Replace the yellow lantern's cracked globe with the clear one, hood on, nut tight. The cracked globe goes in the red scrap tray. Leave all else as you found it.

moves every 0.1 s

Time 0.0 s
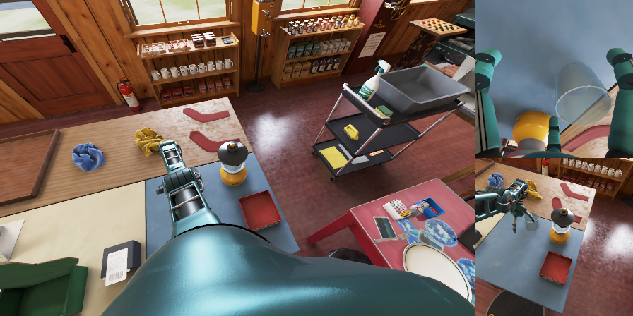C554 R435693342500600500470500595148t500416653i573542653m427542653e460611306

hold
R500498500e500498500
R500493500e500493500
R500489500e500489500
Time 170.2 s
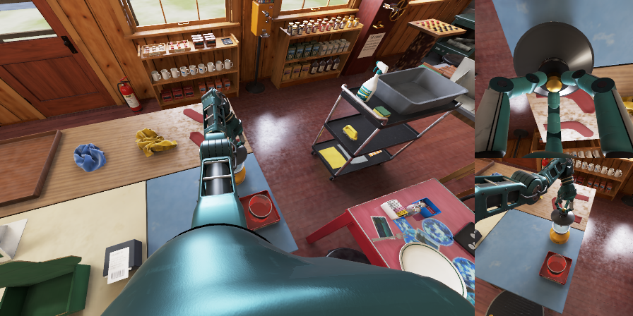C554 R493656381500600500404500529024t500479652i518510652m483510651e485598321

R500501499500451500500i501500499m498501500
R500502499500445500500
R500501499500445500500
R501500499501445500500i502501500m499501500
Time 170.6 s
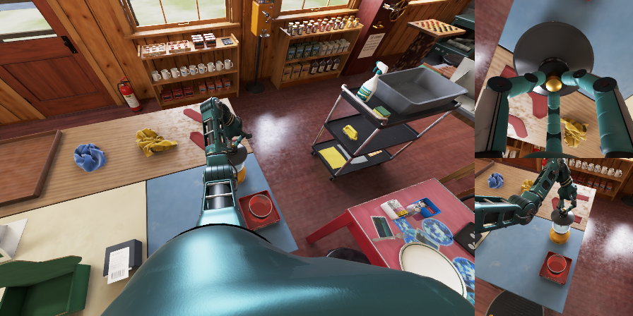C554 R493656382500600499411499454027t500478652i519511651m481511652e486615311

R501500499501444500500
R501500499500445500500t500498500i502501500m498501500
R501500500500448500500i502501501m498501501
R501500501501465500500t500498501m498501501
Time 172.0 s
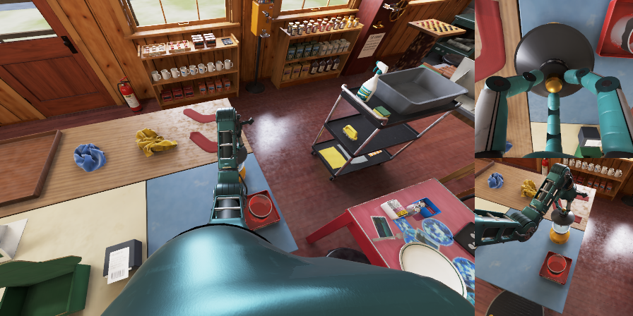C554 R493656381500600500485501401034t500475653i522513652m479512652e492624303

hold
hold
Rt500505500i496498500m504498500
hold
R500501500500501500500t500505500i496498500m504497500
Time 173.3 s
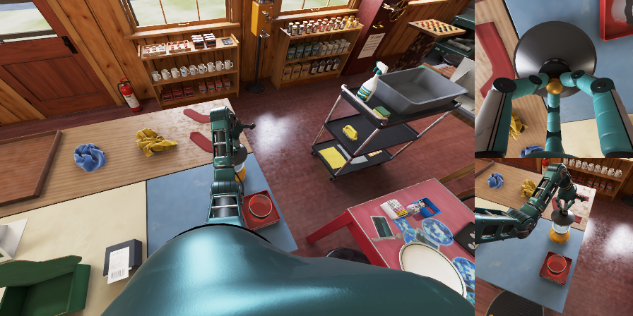C554 R493657382500600500449500414018t500484651i516509651m485509651e490623304

R500504499500550500500t500529481i464479470m536479470
R500504499499551500500
R500504499499551500500
R499504499499550500500
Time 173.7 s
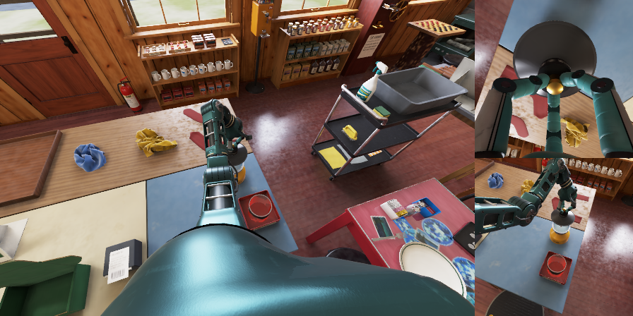C554 R493658382499600501404500472017t500484650i516509651m486508651e486615311

R499503499499549499500
R499503499499544499500
R499503499499537500500
R499503500499532500500
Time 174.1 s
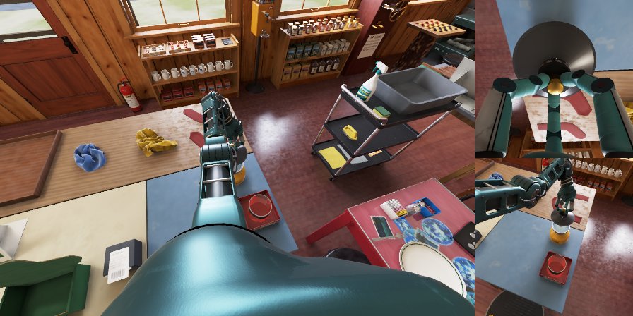C554 R493658382500600500405500531017t500484650i516509651m486508651e485600321

R499503500500521500500
R499503500500509500500
hold
hold
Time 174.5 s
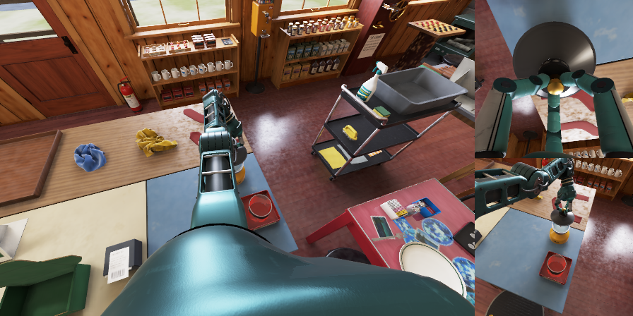C554 R493658382500600500409500543017t500485650i516509651m486508651e485591325

R499500500t500523487i469482478m530484478
R499497500t500509496i487493494m513493494
R499496500t500499500i500500501m500500501
R500496500500500500500i501500500m499500500
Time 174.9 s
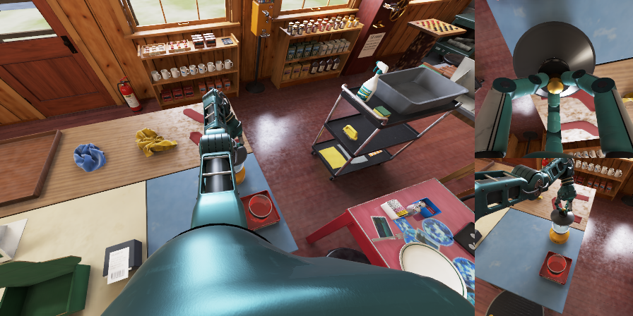C554 R493657381500600500410500543021t500482651i518510652m485509652e485593323

Rt500499499m499501499
R500497500501496500500t500499499i501500499m499501499
R500498500501482500500t500499499i501500499m498501499
R500500500500467500500t500499499
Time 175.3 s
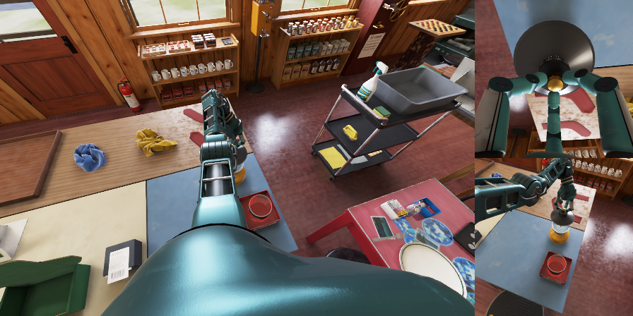C554 R493656382499600500403499525025t500480651i520512652m483510651e485598321

R500501499500459499500i500500499
R500501499500455499500
R500500499500467500500
R500500499500486500500t500500501m499500500
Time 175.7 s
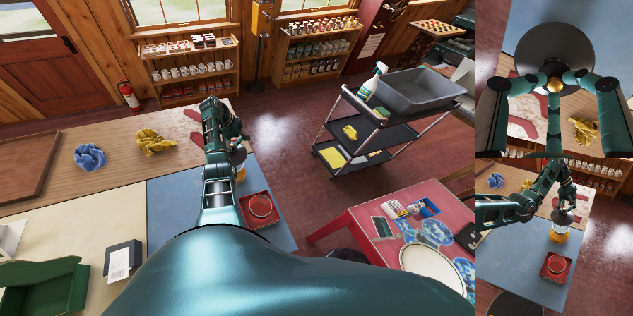C554 R493656382500600500404500473026t500480650i520511651m482511651e485612313

Rt500499501
Ri500500501m499501501
hold
R500500500t500499501
Rt500501502i499499501m502499501
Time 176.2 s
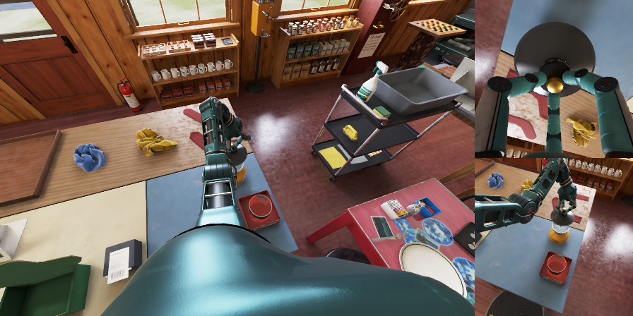C554 R493656381500600500404500472028t500479651i520512652m480511652e485613312

Rt500502501i497498500m503498500
R499500500500501500500t500504500i496498500m504498500
Rt500505500i496498500m502499500
R499501500t500504498i494497497m506497497
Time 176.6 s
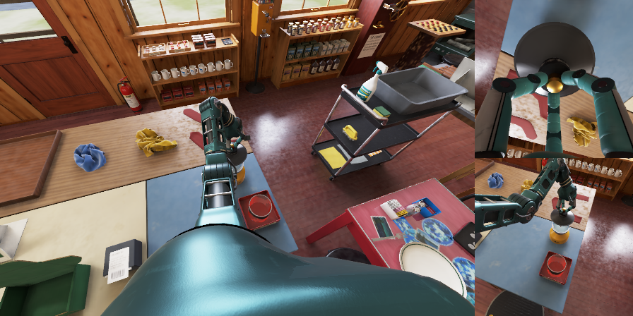C554 R493656381500600500404500473023t500481653i518510653m482510653e485613313

R499501500500501500500t500516491i479488487m521488487
R499503500t500526484i467481475m533481475
R499504500t500527483i466480473m534480473
R499505500500504500500t500528482i464480471m535480471
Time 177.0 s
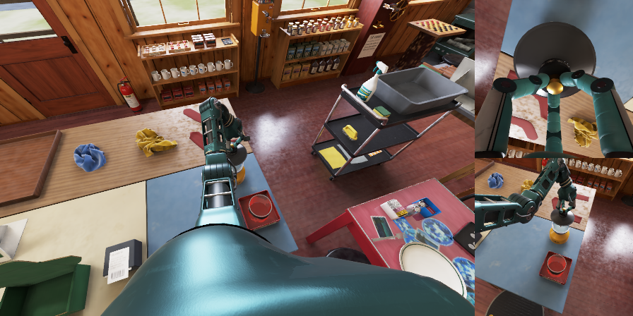C554 R493657381500600500404500474018t500484651i516509651m485509651e485613312

R499504500500516500500t500528482i464479470
R499504500500528500500
R499504500500534500500
R499504500499531500500
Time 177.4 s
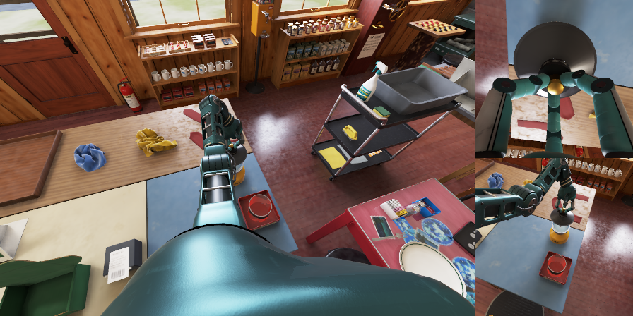C554 R493658382501600501400501508017t500485650i516509651m485509651e484605318

R500503500499518500500
hold
hold
R500502500t500519490i474485483m525486484
R500501500t500505498i493496497m507496497
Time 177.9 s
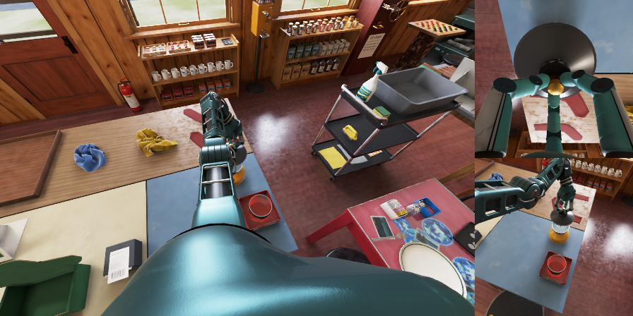C554 R493657382501600500402501522018t500485650i516509651m485509651e484601320

R500500501500501501500t500499500i500500501m499500500
R500499501t500499500i501500500
R500498500t500498499i501500499m499501499
R500496500501499500500t500498499i501500499m499501499
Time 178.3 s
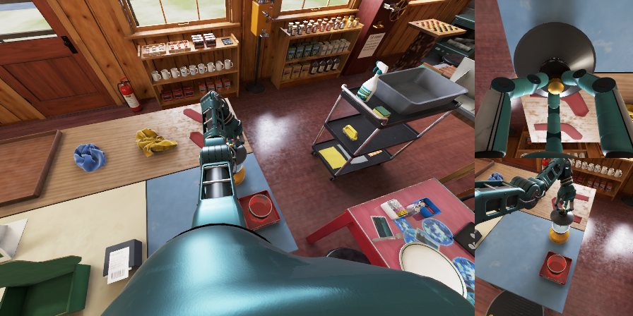C554 R493657381500600500403500522023t500482651i519511652m483510651e484601320

R500490500500496500500t500492500i505503499m494503500
R500484500500492500500t500486502i512507500m488507501
R502479499500489500500t500482502i516509501m485509502
R507478498500488500500t500481501i516509501m483510501
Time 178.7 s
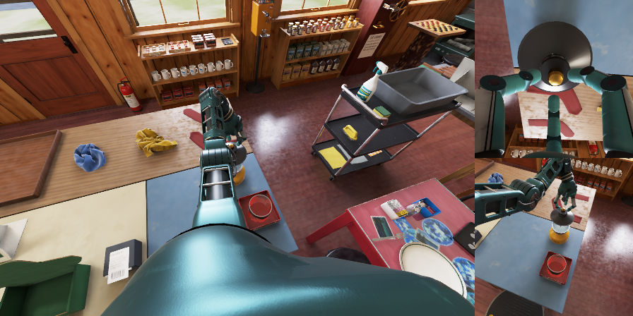C554 R493651381500600500401500512049t500468652i529517652m472516652e484603319

R520482496500491500500t500481500i515509500m483510500
R533487494500495500500t500482500i515509500m484510500
R543493491t500486500i512507500m487507500
R549496490
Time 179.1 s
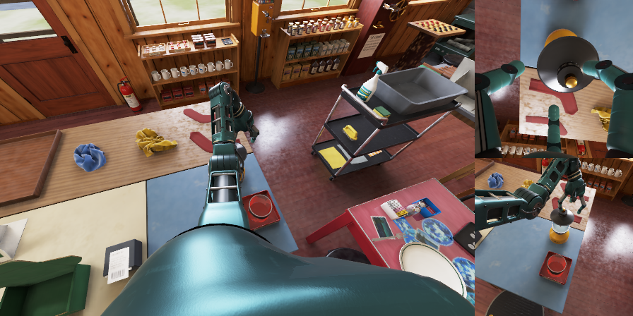C554 R506644379500600501400500503093t500445652i547527652m453527653e491608316

R551498490499502500500
R549498491500503500500
R545498491500502499500
R539498492500502499500
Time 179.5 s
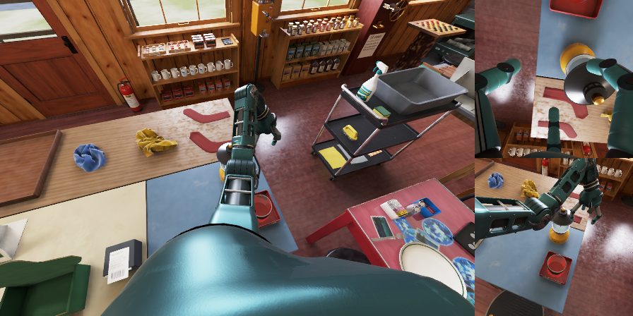C554 R527644374500600500400500505100t500442652i550529652m450529653e502611314

R531498494
R524499495
R517499497500501500500
R510500498
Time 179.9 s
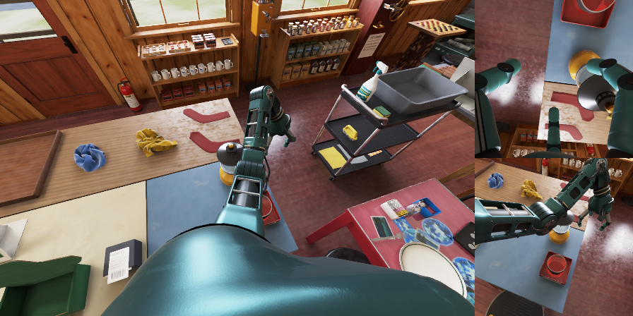C554 R538643372500600500400500507100t500442652i550529652m450529653e508611313

hold
R500500500
hold
hold
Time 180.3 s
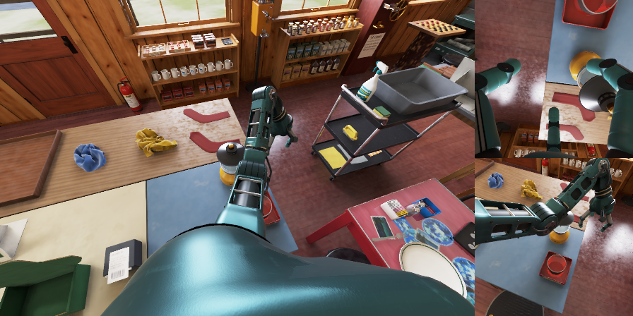C554 R539643372500600500400500507100t500442652i550529652m450529653e509611313

hold
hold
hold
hold
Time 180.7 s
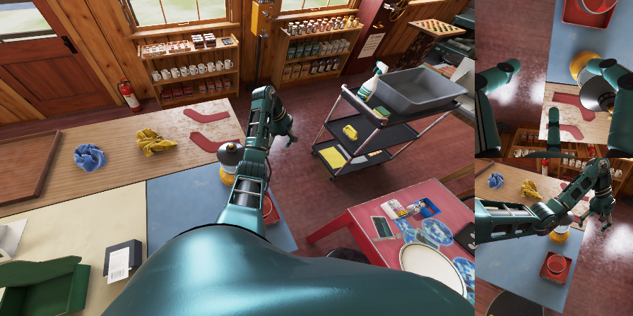C554 R539643372500600500400500507100t500442652i550529652m450529653e509610313

done
